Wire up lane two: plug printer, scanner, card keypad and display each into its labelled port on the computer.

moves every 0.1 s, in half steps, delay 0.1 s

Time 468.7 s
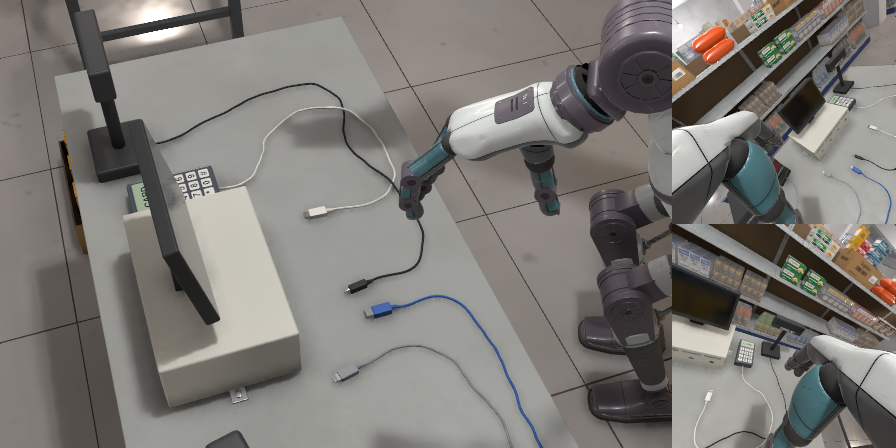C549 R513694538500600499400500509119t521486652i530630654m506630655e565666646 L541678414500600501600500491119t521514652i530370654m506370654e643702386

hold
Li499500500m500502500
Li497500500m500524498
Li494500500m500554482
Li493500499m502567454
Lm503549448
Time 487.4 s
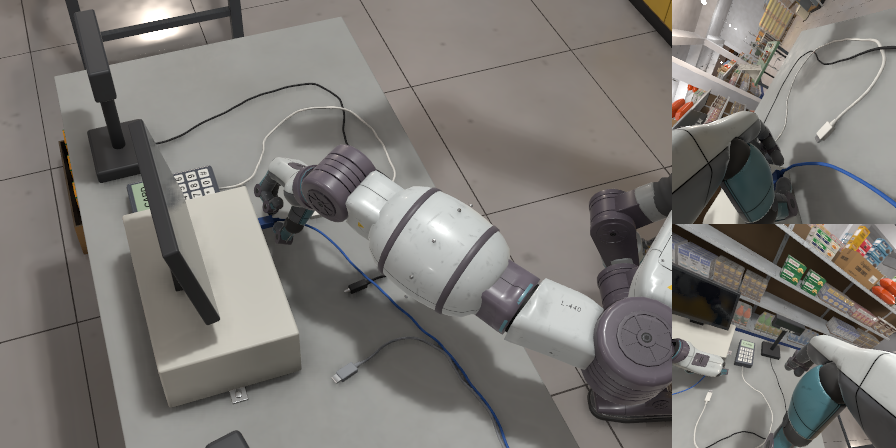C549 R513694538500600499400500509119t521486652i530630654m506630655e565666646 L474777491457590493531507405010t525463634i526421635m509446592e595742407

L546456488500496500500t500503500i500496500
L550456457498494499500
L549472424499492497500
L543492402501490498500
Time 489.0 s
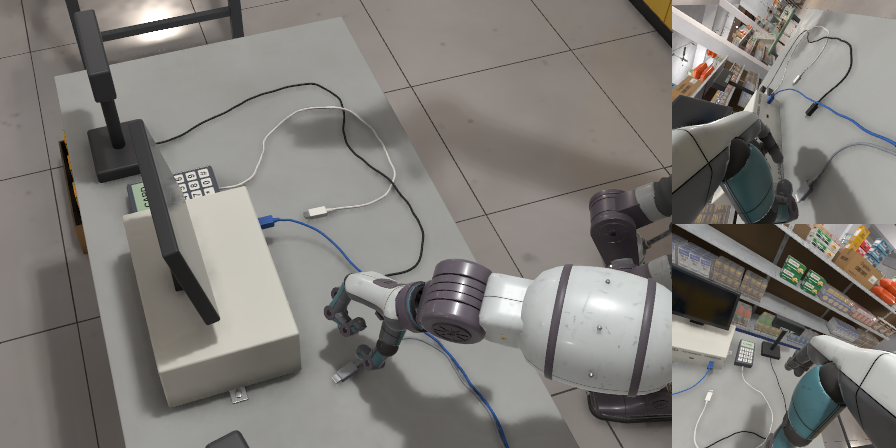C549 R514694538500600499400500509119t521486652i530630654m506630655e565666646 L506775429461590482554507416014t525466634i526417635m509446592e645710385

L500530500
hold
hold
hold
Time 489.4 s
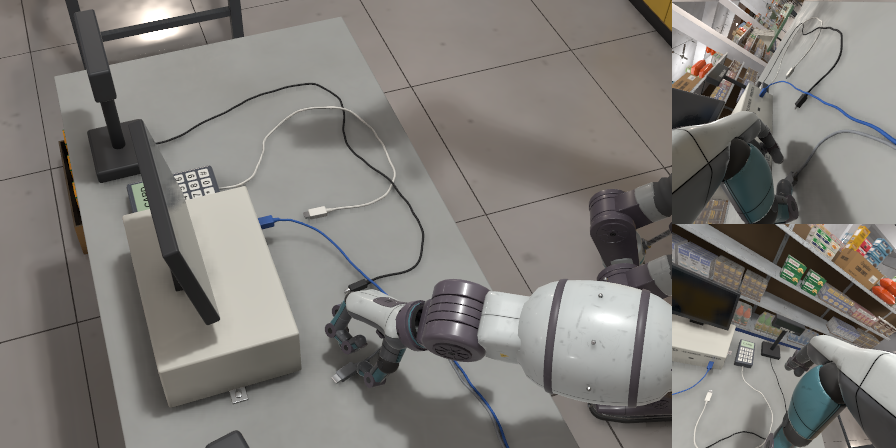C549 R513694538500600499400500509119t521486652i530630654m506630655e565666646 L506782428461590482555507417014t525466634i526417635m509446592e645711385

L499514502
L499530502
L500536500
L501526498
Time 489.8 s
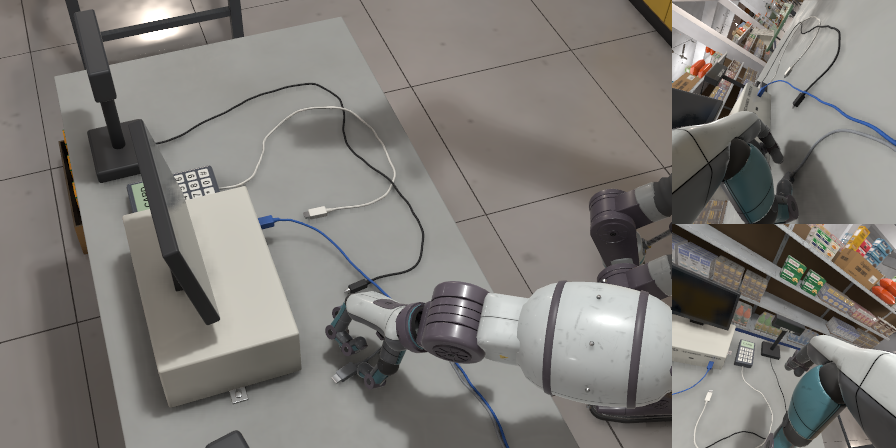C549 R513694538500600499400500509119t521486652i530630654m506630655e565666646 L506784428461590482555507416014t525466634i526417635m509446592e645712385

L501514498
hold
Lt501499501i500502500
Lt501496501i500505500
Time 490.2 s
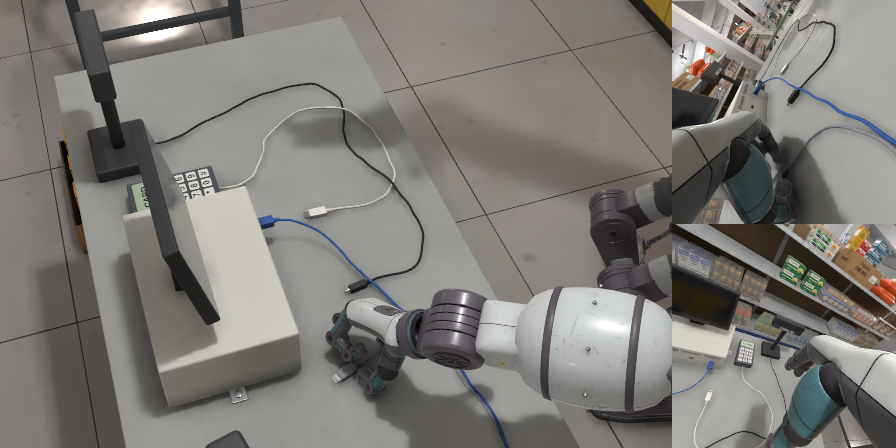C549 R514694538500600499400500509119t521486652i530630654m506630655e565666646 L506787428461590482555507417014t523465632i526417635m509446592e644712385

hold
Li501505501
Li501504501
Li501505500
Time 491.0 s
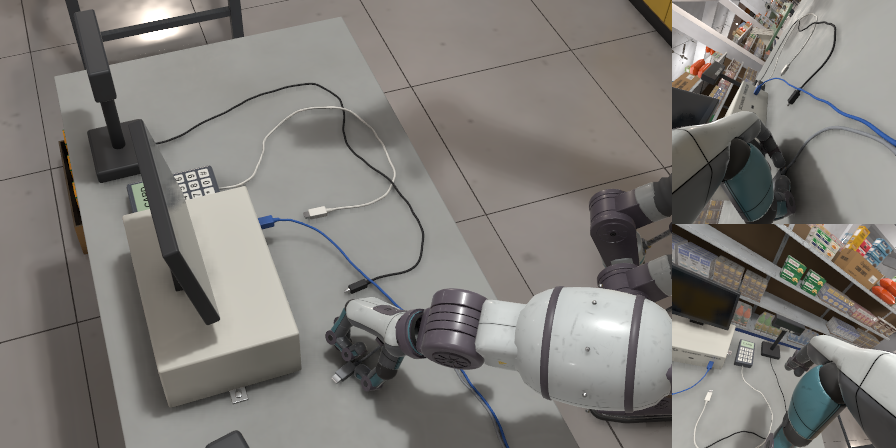C549 R514694538500600499400500509119t521486652i530630654m506630655e565666646 L506787428461590482555507417004t523460633i527426635m509446592e644712385

Lt501498499i500503499m500500499
Lt501493497i501507497m500500496
Lt502490495i502510495
Lt502490496m500500496
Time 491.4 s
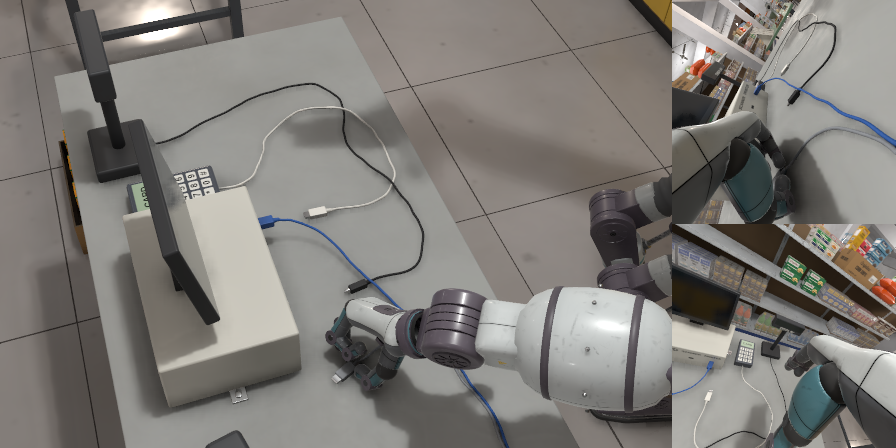C549 R513694538500600499400500509119t521486652i530630654m506630655e565666646 L506787429461590482555507417003t524460633i527427635m509446591e644712385

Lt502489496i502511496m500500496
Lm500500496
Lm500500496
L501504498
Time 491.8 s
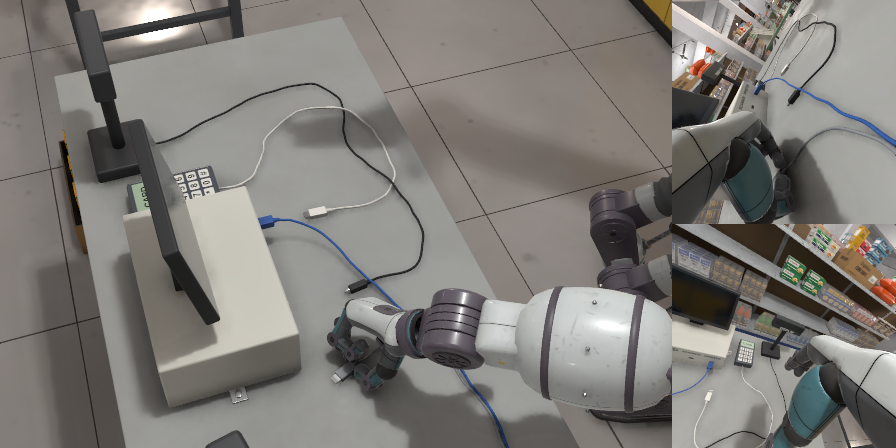C549 R514694538500600499400500509119t521486652i530630654m506630655e565666646 L506787429461590482555507417003t524460633i527427635m509445586e644712385

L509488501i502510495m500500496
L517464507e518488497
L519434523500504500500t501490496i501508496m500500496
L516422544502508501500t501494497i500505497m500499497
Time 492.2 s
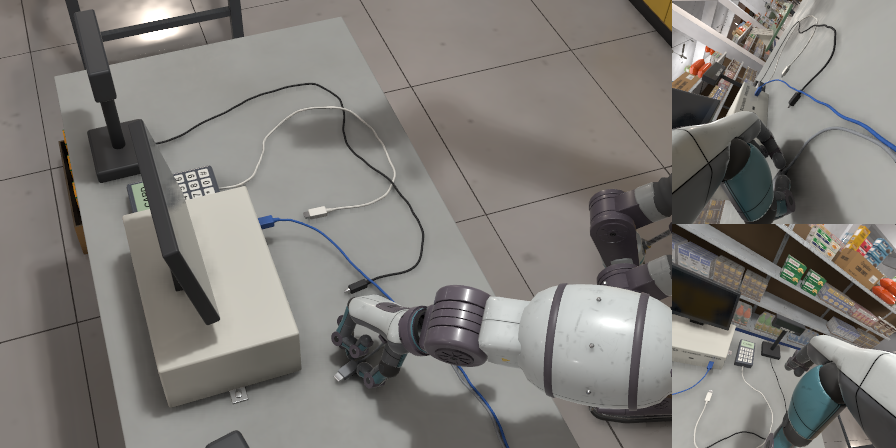C549 R513695538500600500400500509119t521486652i530630654m506630655e565666646 L507784429461590482555507417003t524460633i527428635m509445581e646711385

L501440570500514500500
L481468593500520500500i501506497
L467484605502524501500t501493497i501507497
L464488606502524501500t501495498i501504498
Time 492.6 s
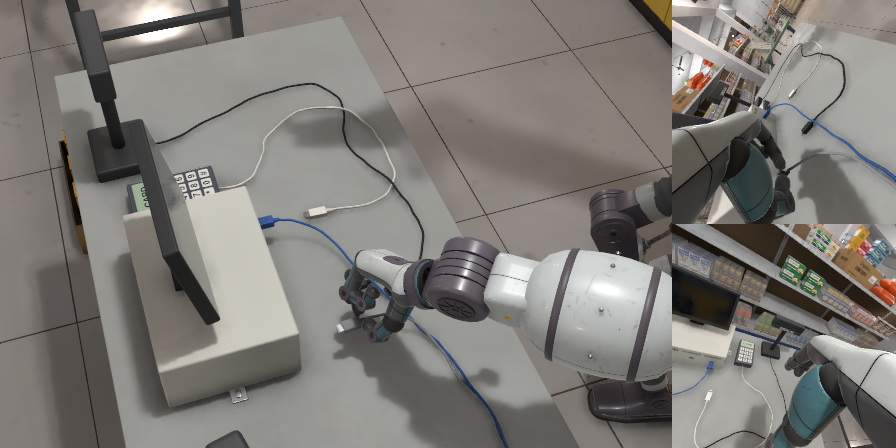C549 R514694538500600499400500509119t521486652i530630654m506630655e565666646 L508772442459590486547507412003t524459633i527428635m509444578e644712385

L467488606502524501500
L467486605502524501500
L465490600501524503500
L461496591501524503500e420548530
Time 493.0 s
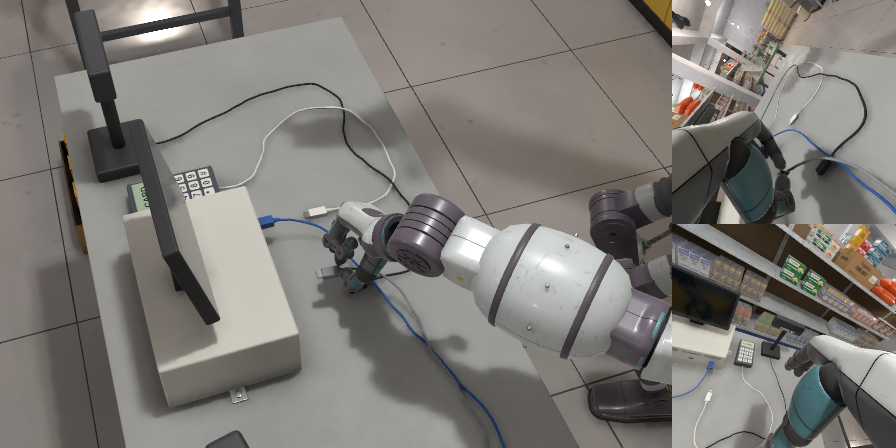C549 R513694538500600500400500509119t521486652i530630654m506630655e565666646 L501770464457590494531508405003t524459633i527428635m509444578e628724389

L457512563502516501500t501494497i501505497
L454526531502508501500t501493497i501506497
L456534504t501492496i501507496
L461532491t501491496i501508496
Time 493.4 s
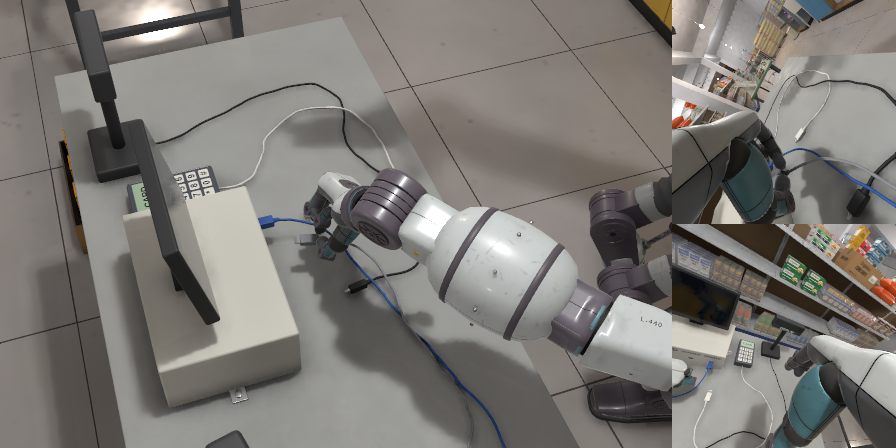C549 R513694538500600500400500509119t521486652i530630654m506630655e565666646 L492771478455590499519509402003t524459633i527428635m509444578e614733395

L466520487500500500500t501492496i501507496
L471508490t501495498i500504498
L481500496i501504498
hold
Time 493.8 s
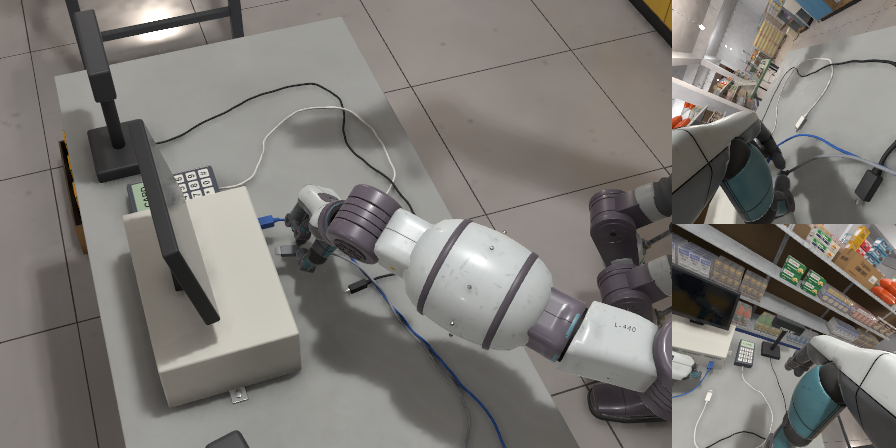C549 R513694538500600500400500509119t521486652i530630654m506630655e565666646 L485776476456590500519510402003t524459633i527428635m509444578e609737397

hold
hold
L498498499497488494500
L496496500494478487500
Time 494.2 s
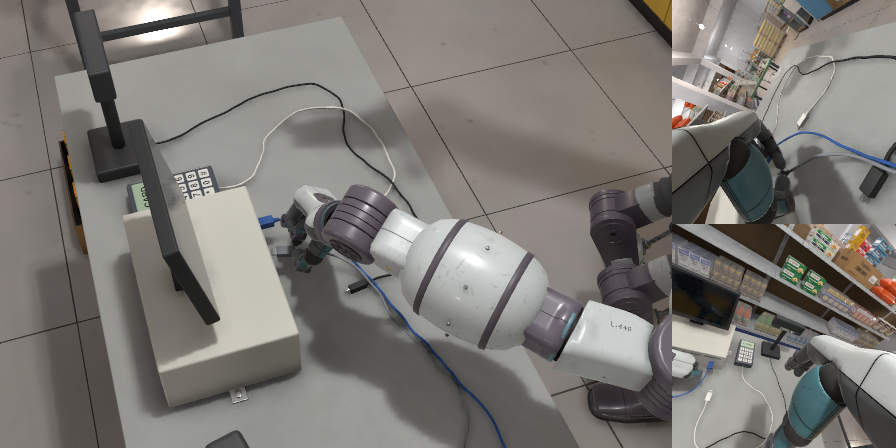C549 R513694538500600499400500509119t521486652i530630654m506630655e565666646 L484776476455590500519509402003t524459633i527428635m509444578e608737398

L495494501494474483500
L497494501495478485500
L498496499498486492500
L498498499499494497500
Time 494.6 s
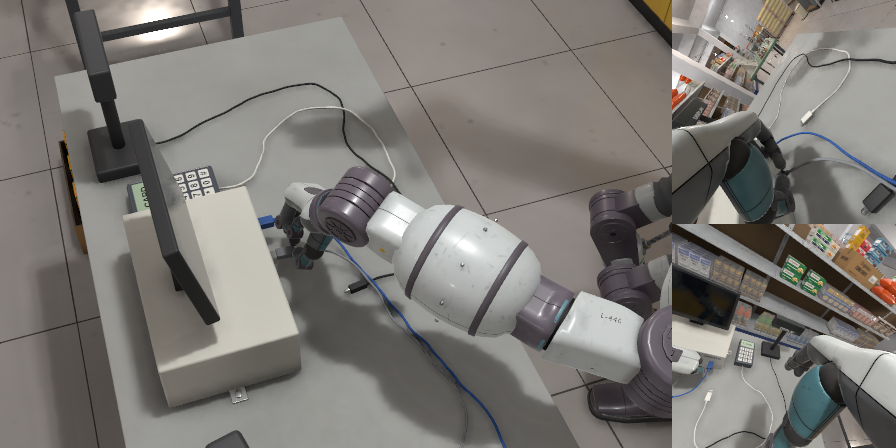C549 R513694538500600499400500509119t521486652i530630654m506630655e565666646 L483775475466593490535503406003t524459633i527428635m509444578e605736399

hold
L500500500
hold
L497500501498500499500
L493502500499498497500
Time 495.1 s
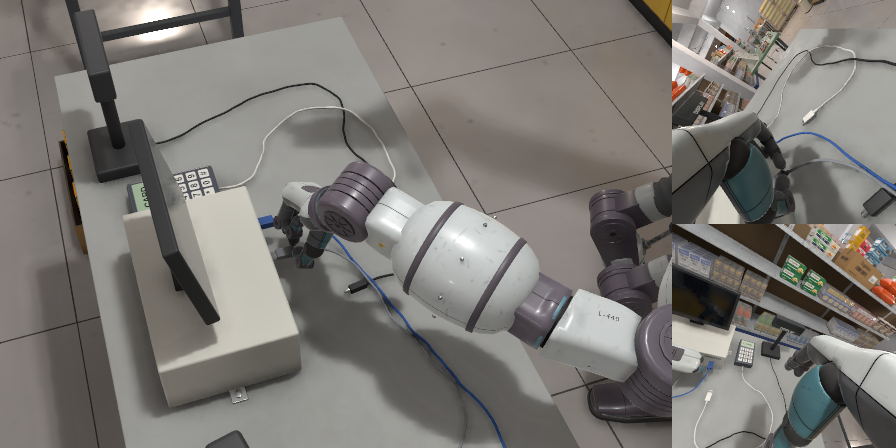C549 R513694538500600499400500509119t521486652i530630654m506630655e565666646 L483775475467594489537502407003t524459633i527428635m509444578e604736400

L491502499
L490500497
L490498497
L492498498e495494501
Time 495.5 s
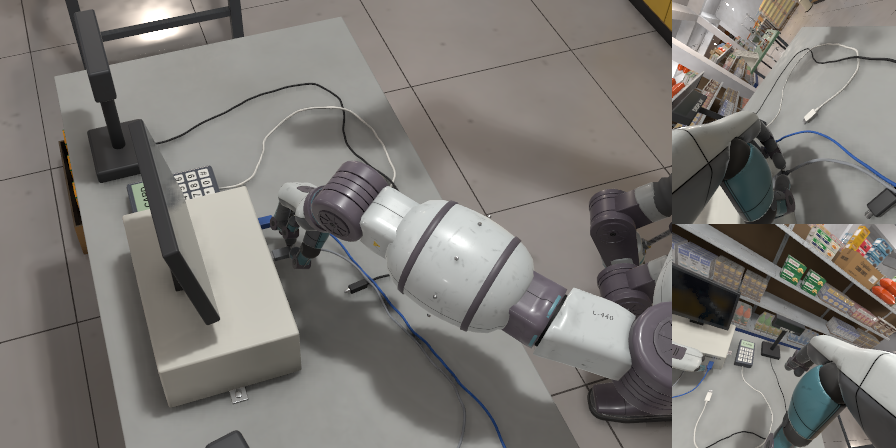C549 R513694538500600499400500509119t521486652i530630654m506630655e565666646 L482775475468594489538501407003t524459633i527428635m509444578e603737401

Lt501495497
L497500498t501493497i501505498
Lt501492496i501506497
Lt500491496i501507496
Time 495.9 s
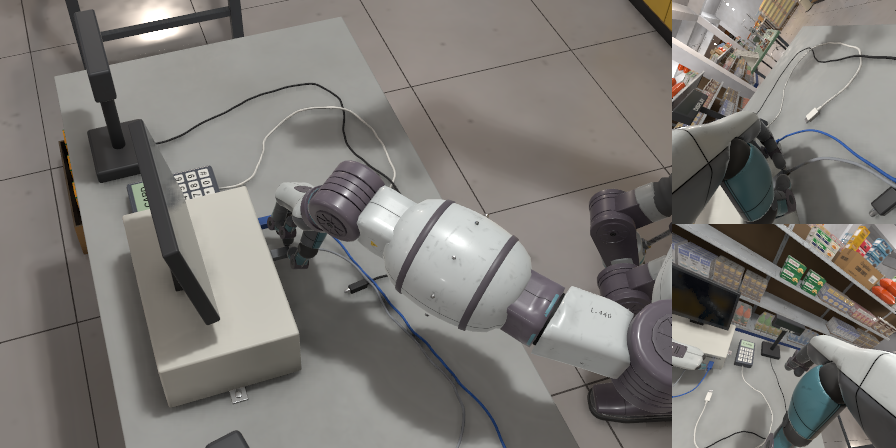C549 R513694538500600499400500509119t521486652i530630654m506630655e565666646 L481775475468594489538501407003t525459633i527428635m509444578e602736401

Lt500489495i501510495m500500501
L495500497t501484492i502514492
L491500495
L487500495t501482492i503516492
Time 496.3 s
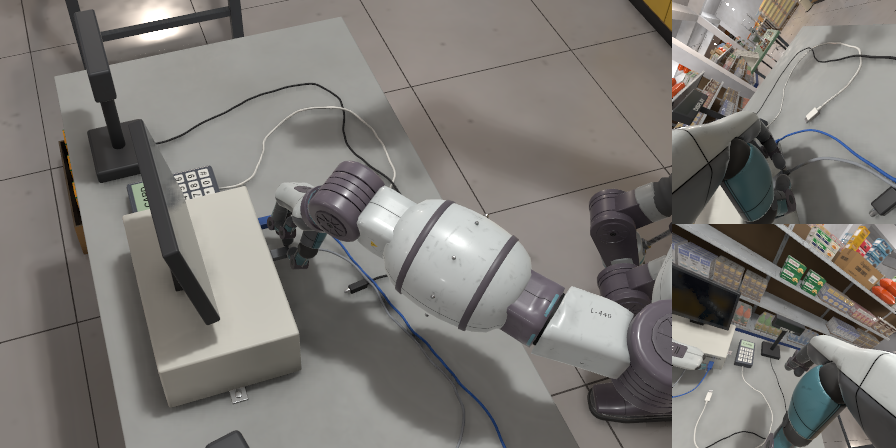C549 R514694538500600499400500509119t521486652i530630654m506630655e565666646 L481775475468594489538501407003t525459633i527428635m509444579e602736401

L485500494t501482491m500500499
L483502493
L483502490
L482502492
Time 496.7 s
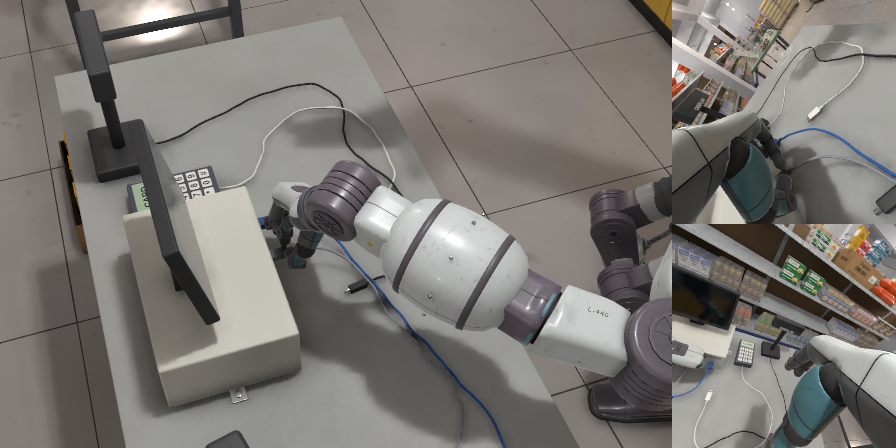C549 R514694538500600499400500509119t521486652i530630654m506630655e565666646 L480775475468594489538501407003t526459634i527428635m509444578e601736402

L483502493
hold
L490504494
hold
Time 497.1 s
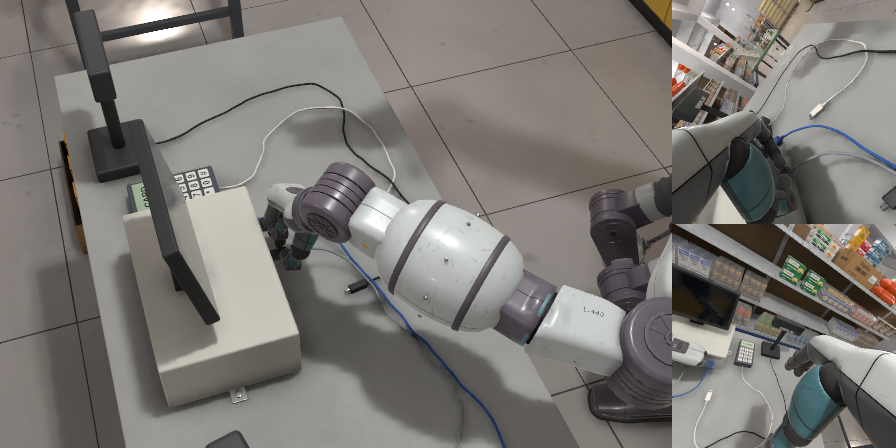C549 R514694538500600499400500509119t521486652i530630654m506630655e565666646 L478775474468594489538501407003t526459634i527428636m509444578e600737402

hold
hold
hold
hold
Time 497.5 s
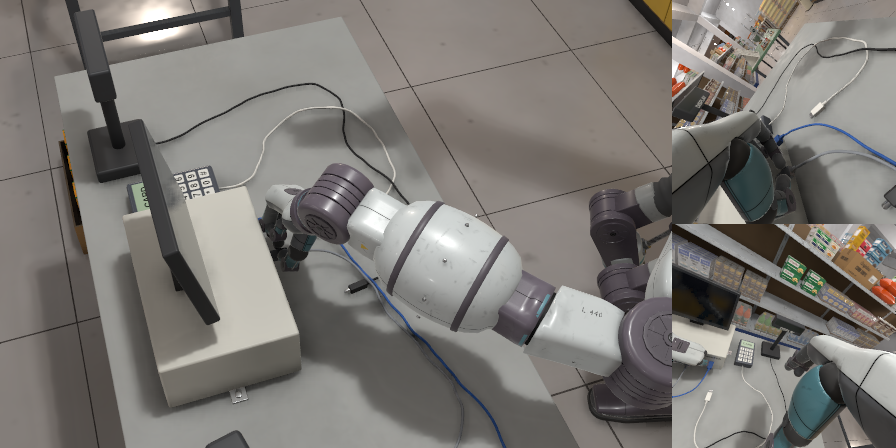C549 R514694538500600499400500509119t521486652i530630654m506630655e565666646 L478775474468594489538501407003t525459634i527428636m509444578e600737402

Lt500487494i502512494
Lt500495498i501504498
Lt500501500i500499500
hold
Lt500502500
Li500498500
Lt500502500
Lt500501500i500498500
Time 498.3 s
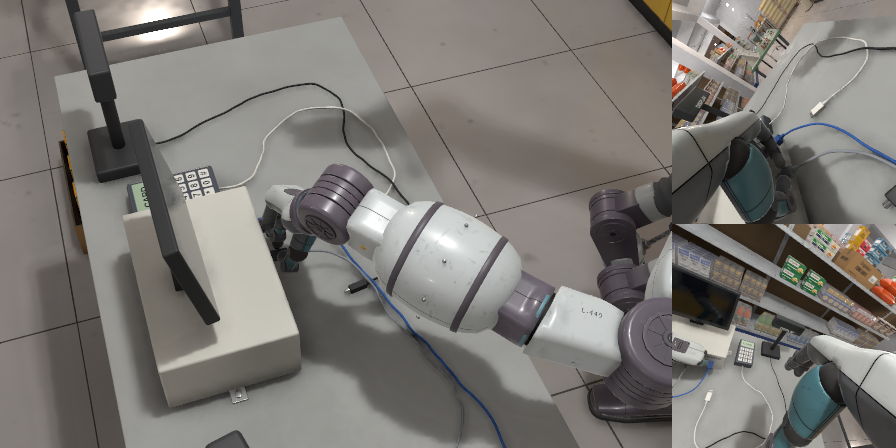C549 R514694538500600499400500509119t521486652i530630654m506630655e565666646 L477775473468594489538502407005t525461633i527426636m509445578e600737402

L500500500500500500500
L510504503501504505500t500502500i499497500
L520506505503506511500
L524512507504508514500i499497500m500501503
L519514504502508513500t499500500i500498500m500501507
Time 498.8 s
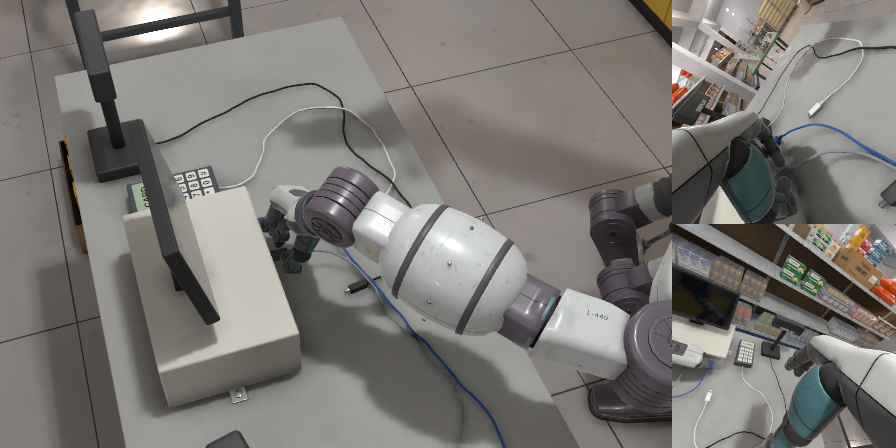C549 R513695538500600499400500509119t521486652i530630654m506630655e565666646 L479776474464593490535503406008t525463633i526423636m509444578e602737401

L510512503502506508500t500499500m500500507
Lm500500508
L500502500t500499500m500500507
Lt500498500i500502500m500500507
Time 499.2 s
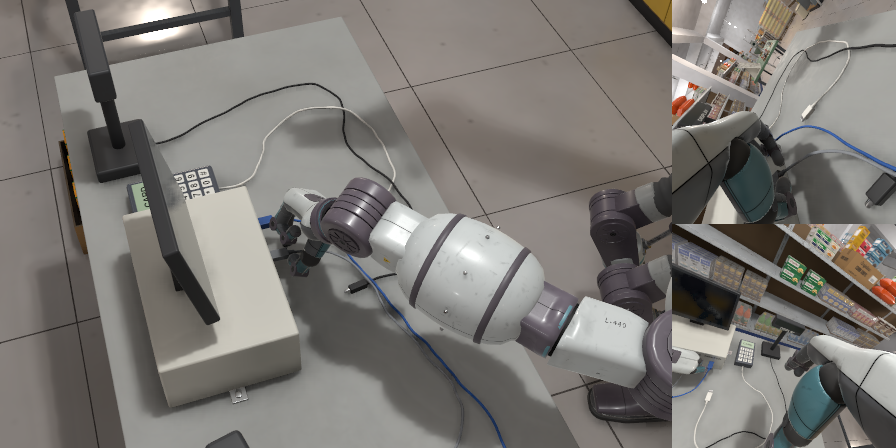C549 R513694538500600499400500509119t521486652i530630654m506630655e565666646 L481777475458590493532507405009t524463633i526421636m509445586e607737398

Lt500495500i501506500
hold
Li501506500
Lt499497500i500506500
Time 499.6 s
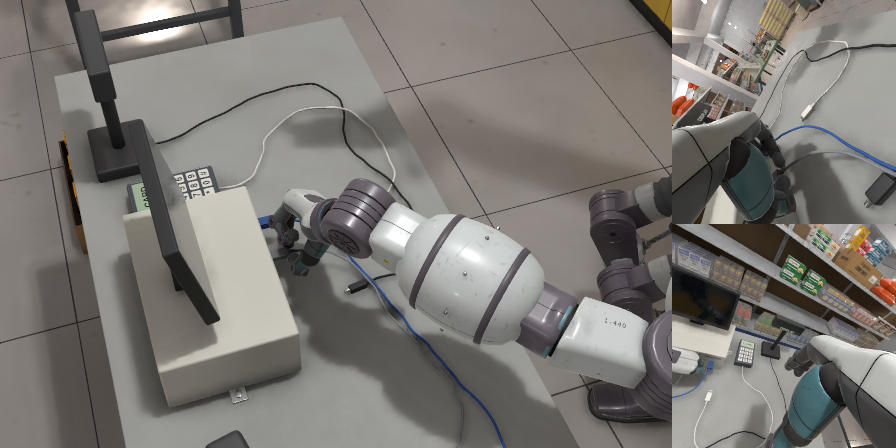C549 R513694538500600499400500509119t521486652i530630654m506630655e565666646 L481777475458590493531507405002t525459633i527426636m509445593e607737398

Lt500499499i500503498m500500499
Lt500495496i501506495m500501496
Lt501491494i502509493
Lt501490495m500500496
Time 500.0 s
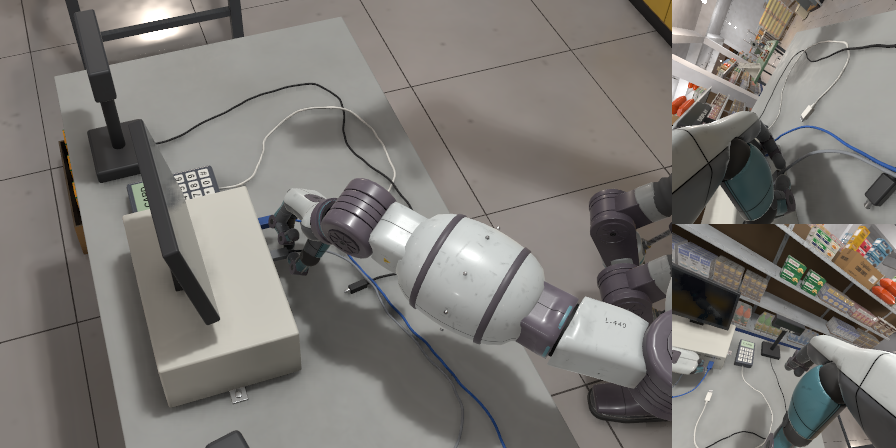C549 R513694538500600499400500509119t521486652i530630654m506630655e565666646 L481777475458590493531507405002t524459634i527428636m509445592e607737398

Lt501491497i502508497m500500496
Lt500495499i501505499m500500496
Li501506498m500500496
Lt500494497i501507496m500500496
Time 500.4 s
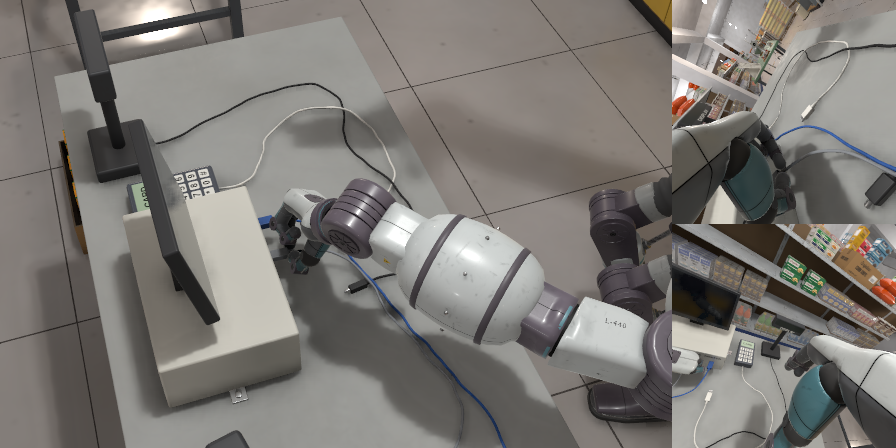C549 R513694538500600499400500509119t521486652i530630654m506630655e565666646 L481777475458590493532507405000t525457632i528429635m509446586e607737398

Lt500491496i502510495m500500496
L494502499t500487494i502514492m500500496
L489500498t500485493i502516491m500499497
L486500496
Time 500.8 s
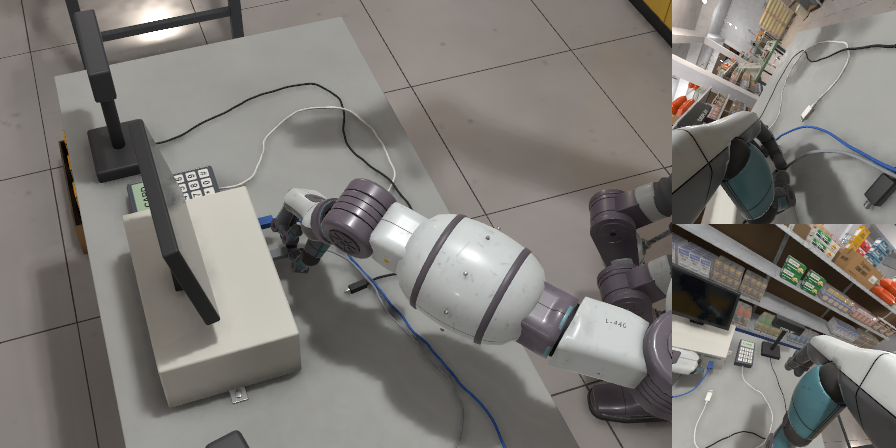C549 R514694538500600499400500509119t521486652i530630654m506630655e565666646 L481777475458591493532507405000t526454631i528433634m509446581e607737398

L481500496t500487495m500499499
L481502496i496510495m500499499
L479502497i494508496
L480502495t498487495
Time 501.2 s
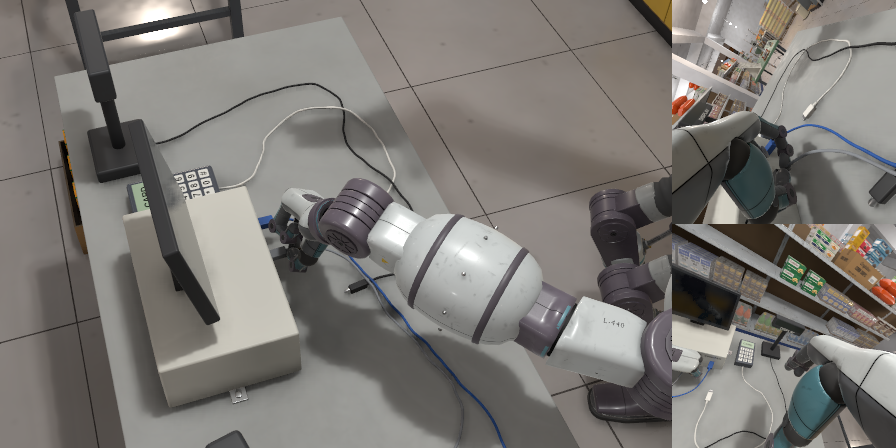C549 R514694538500600499400500509119t521486652i530630654m506630655e565666646 L480777474458590493532507405000t528453631i536436633m509444579e606737399

L478500494i496512493
L476500493i501513492
Lt499486494
hold
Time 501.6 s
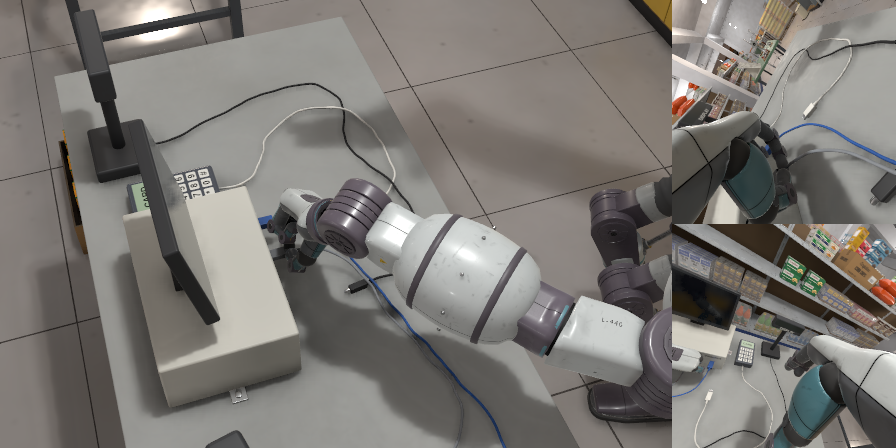C549 R514694538500600499400500509119t521486652i530630654m506630655e565666646 L480777474458590493531507405000t529453631i532434634m509444579e605738399

hold
L491500499t497487495i500512493
L502500501t497489497i500510495
L502502504t497491497i499509495
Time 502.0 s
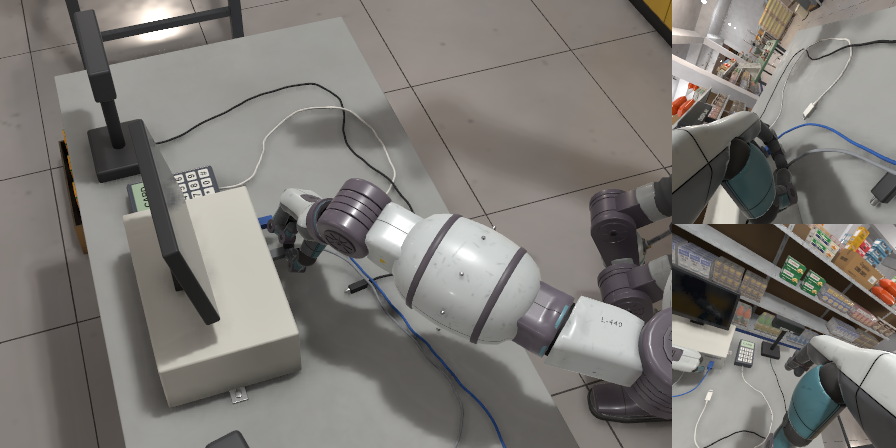C549 R514694538500600499400500509119t521486652i530630654m506630655e565666646 L480777474457590492531507405000t528454631i530434634m509444579e606738399

L501500503i499508495
Lt498496498i500504496m500501503
Lt498503500i499495499m500502509
Lt498509502i498489500m500499510
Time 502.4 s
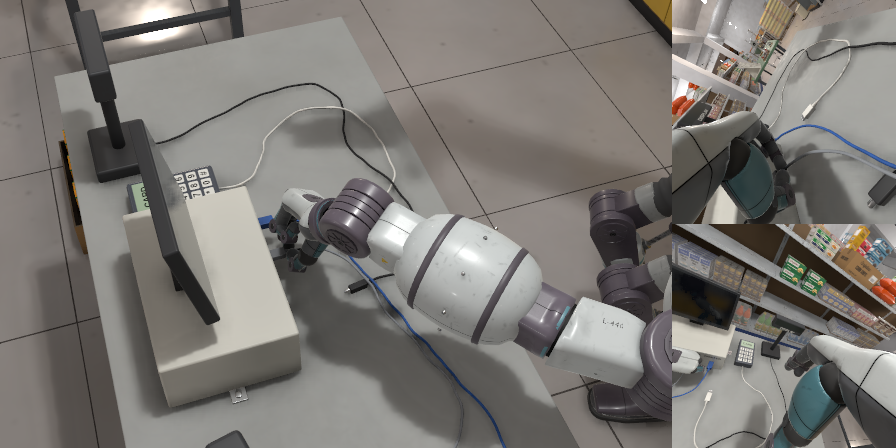C549 R513694538500600499400500509119t521486652i530630654m506630655e565666646 L480777475458590493532507405000t526454632i528433635m509444579e606737399

Lt498509502i498488501m500501510
Lt498509502m500500503
Lm500501504
L500500500t500501500i500499500
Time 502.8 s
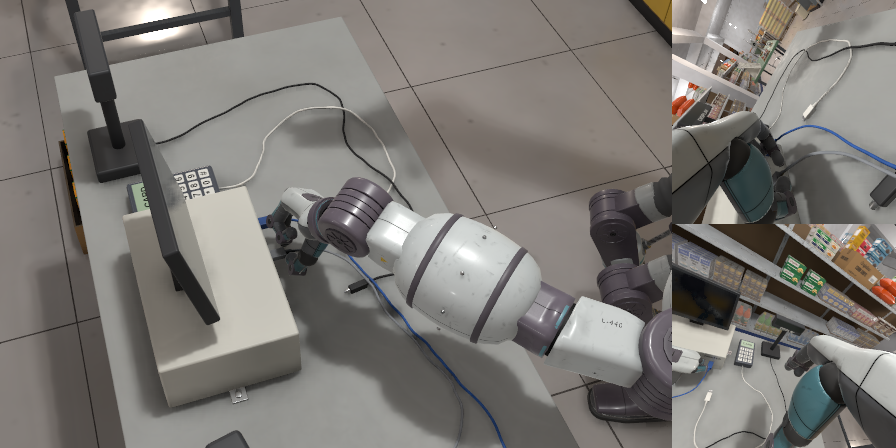C549 R513694538500600499400500509119t521486652i530630654m506630655e565666646 L480777475458590493531507405009t524463633i526421635m509446591e606737399

Lt500498500i500501500
Li500501500
hold
hold
L516486505
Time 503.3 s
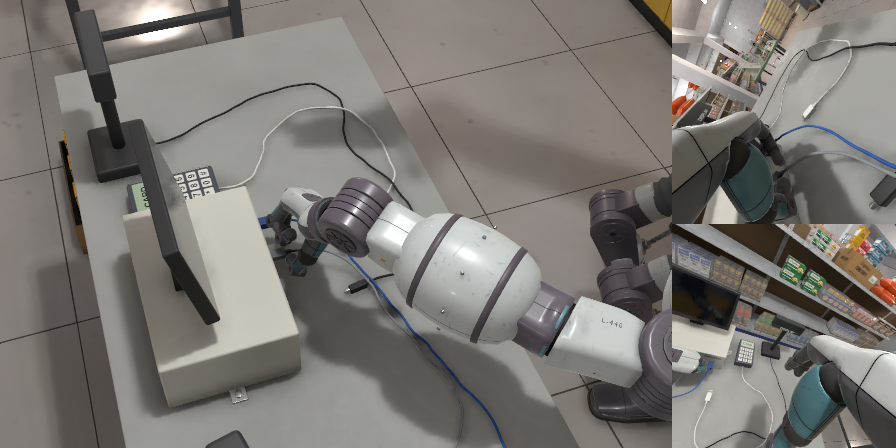C549 R513694538500600499400500509119t521486652i530630654m506630655e565666646 L480777475458590493531507405009t524463634i526421635m509446593e606737399

L532472512t500502500i500498500
L544458532500502500500t500504500i499496500
L545458554500506500500e503480495
L537474579500510500500i500498500
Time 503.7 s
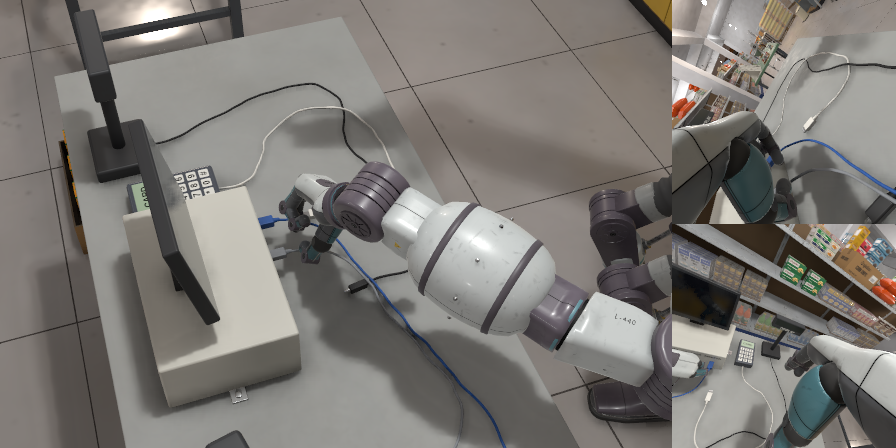C549 R514694538500600499400500509119t521486652i530630654m506630655e565666646 L487771479458590493531507405013t524465634i526418635m509446593e608735397

L530494596500512500500
L527514601501514498500
L524520590501514498500
L519534567
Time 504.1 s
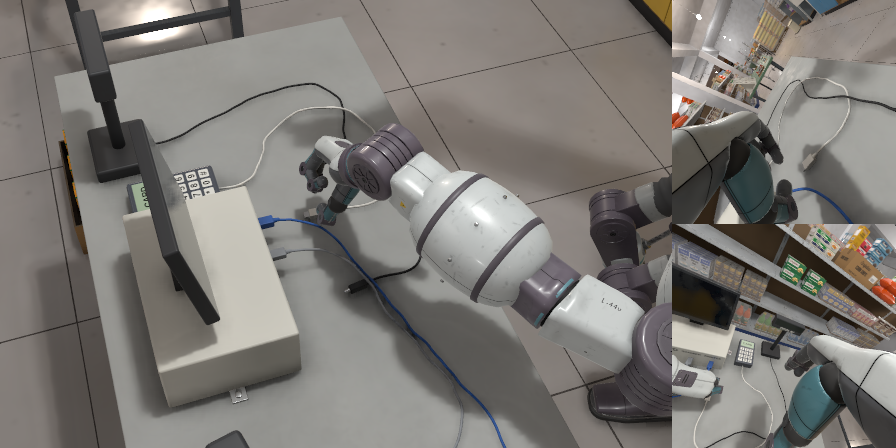C549 R513694538500600500400500509119t521486652i530630654m506630655e565666646 L493770498457590496523507403014t524466634i526417635m509446593e604736400

L513546542500504500500
L507552520
L500544507
L500528500
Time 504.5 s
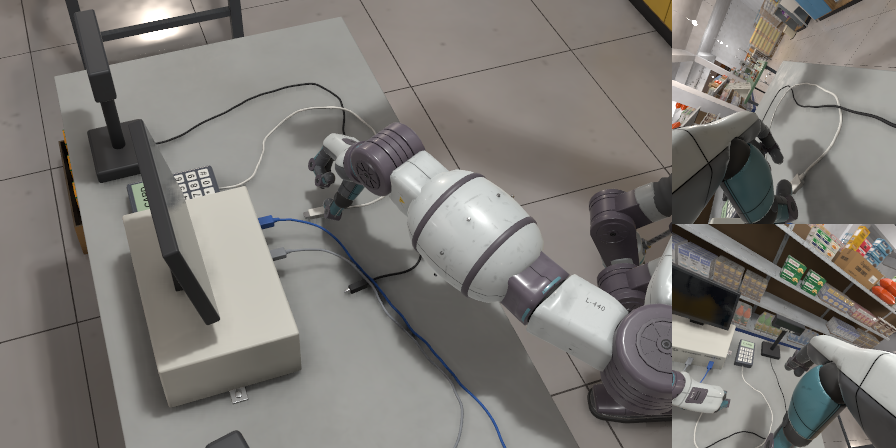C549 R513694538500600499400500509119t521486652i530630654m506630655e565666646 L495779506457590498520507402014t524466634i526417635m509446593e600741403

hold
hold
hold
L498516499
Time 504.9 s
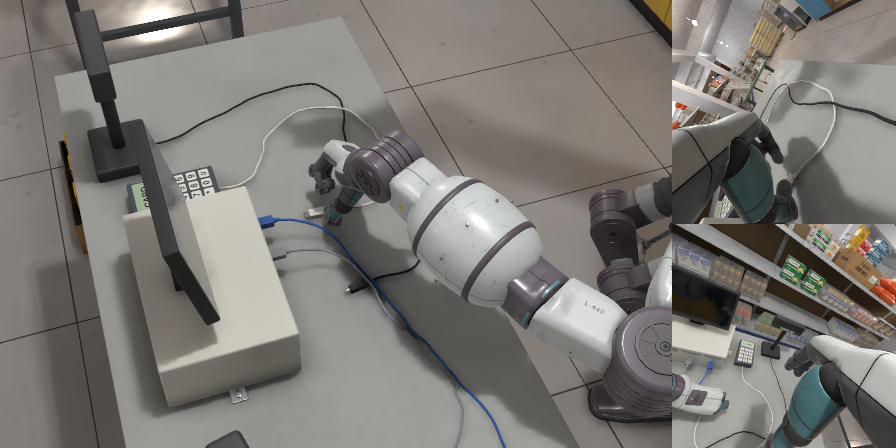C549 R513694538500600499400500509119t521486652i530630654m506630655e565666646 L495782506457590498520507402014t524466634i526417635m509446593e601742403

L498530499500502500500e503502499
L500534500
L500524500
hold
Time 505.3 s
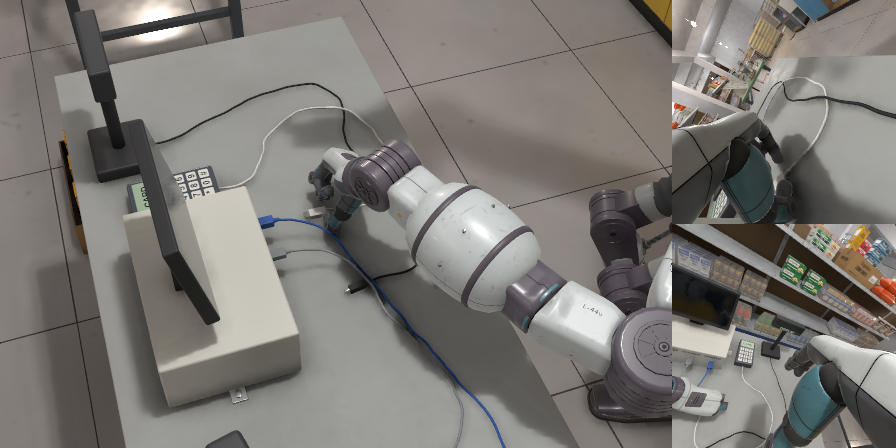C549 R513694538500600499400500509119t521486652i530630654m506630655e565666646 L495786506457590498519507402014t524466634i526417635m509446593e601743403

hold
L500506500t501499501i500502500
Lt501495500i500505500
hold
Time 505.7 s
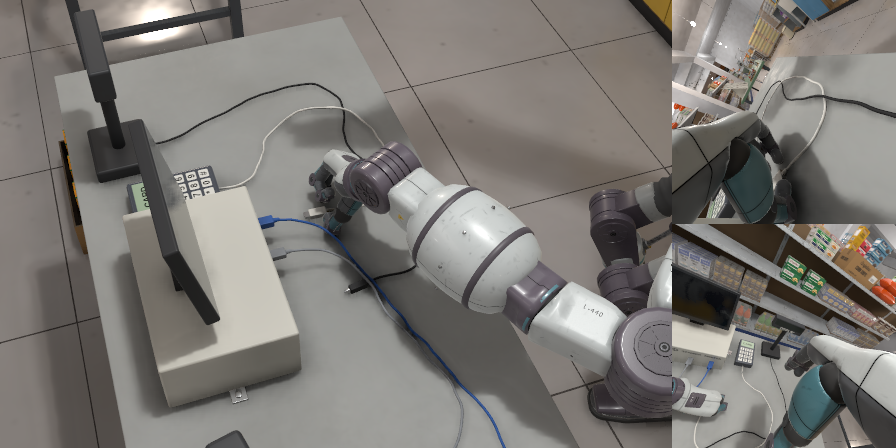C549 R514694538500600499400500509119t521486652i530630654m506630655e565666646 L495787506457590498519507402013t523466633i526418635m509446593e601743403

Li501505500
Li501505500
hold
Lt500499500i500505500
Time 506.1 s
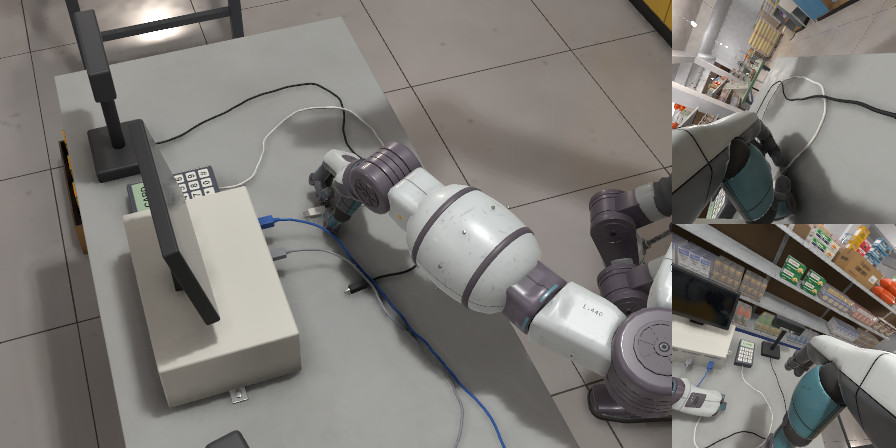C549 R513694538500600499400500509119t521486652i530630654m506630655e565666646 L495787506457590498519507402006t524461633i527424635m509446593e601743403

Lt500498501i500504501
Lt500497501i500504501
Lt501500500i500501500
Lt501496497i501504497m500500497
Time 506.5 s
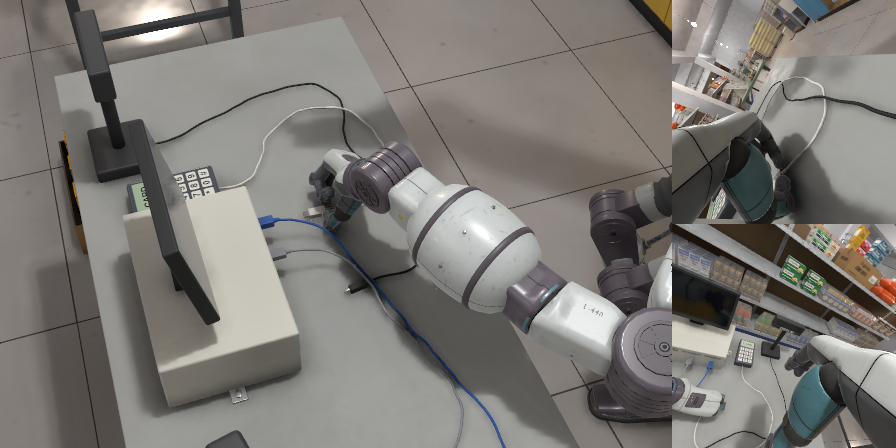C549 R514694538500600499400500509119t521486652i530630654m506630655e565666646 L495787506457590498519507402003t524460634i527427636m509446593e601743403

Lt502492495i502508495m500501496
Lt502490495i502509495
Li502510496m500500496
Lm500500496
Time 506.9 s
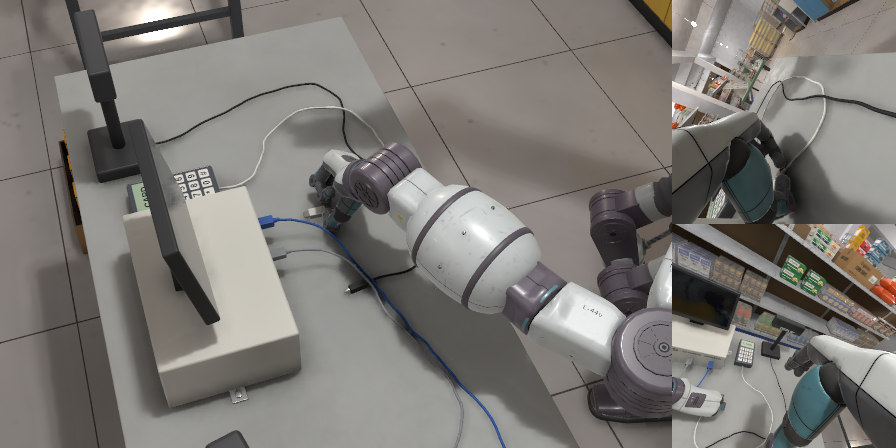C549 R513694538500600499400500509119t521486652i530630654m506630655e565666646 L495787506457590498519507402002t524460632i527427634m509447589e601743403

Lm500500496
Lt501489496m500500496
L501502498
L501486498m500500496
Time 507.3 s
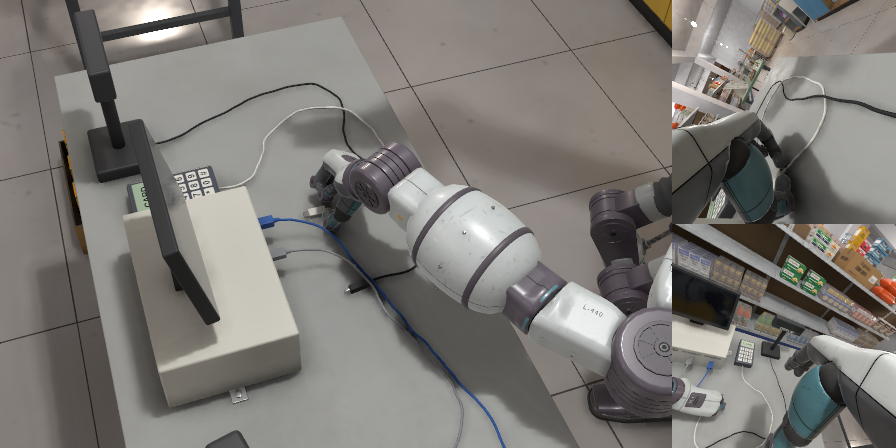C549 R513694538500600499400500509119t521486652i530630654m506630655e565666646 L495787506457590498519507402002t524460633i528427635m509446584e601743403

L501464498
L503436488t502491496i501509496m500499497
L504424472t501495498i500505498m500499498
L508438442502498501500m500499498
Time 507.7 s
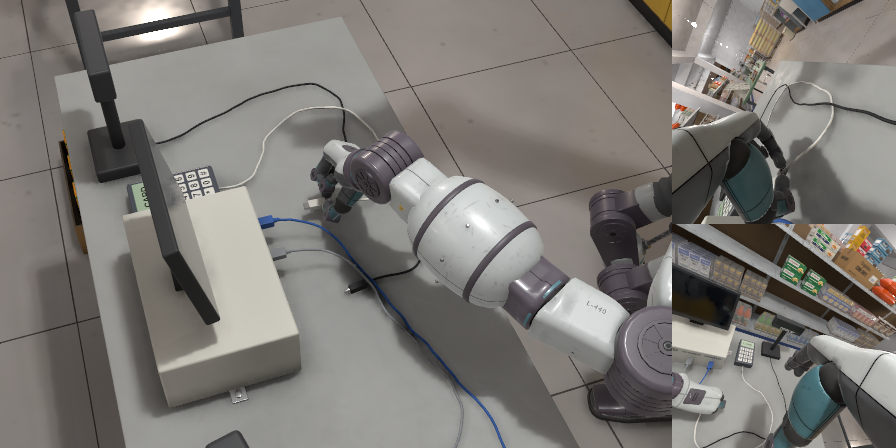C549 R513694538500600499400500509119t521486652i530630654m506630655e565666646 L495778504457590498519507402002t524459633i528427635m509446580e601741402

L511464416502496501500m500499499
L513482397502496501500t501495498
L514486395503496502500t501496498e570454462
L513486397
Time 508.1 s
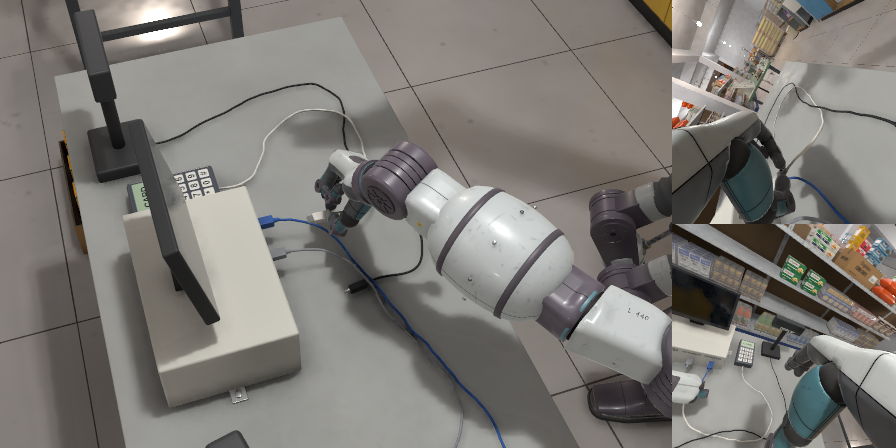C549 R513694538500600499400500509119t521486652i530630654m506630655e565666646 L498771487456590498521508403003t524460633i527427635m509444579e611734396

L512488399502498501500i501504498
L505494408502498501500
L496506419
L482520443500498500500t501494498i501506498
